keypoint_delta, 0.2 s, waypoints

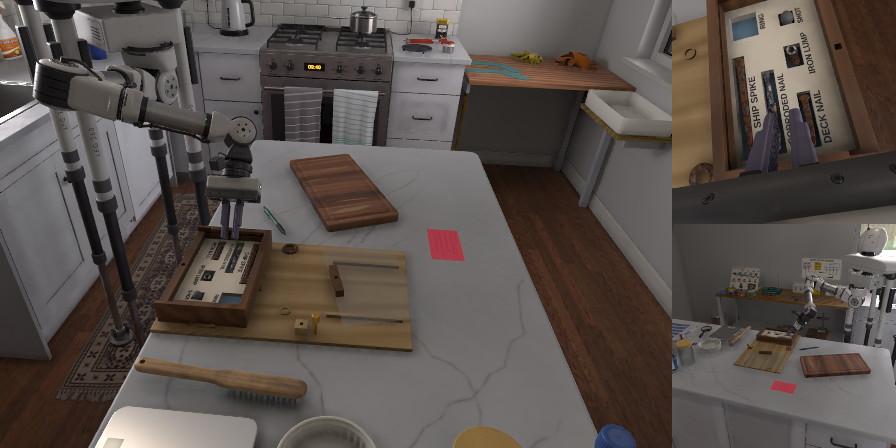R -210 585 865, -4 75 -66, -100 1 7, 12. Base. Camera 1570, 2 54 84, 100 -3 0

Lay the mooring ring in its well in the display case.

R542485524537487484463488489 B500500500
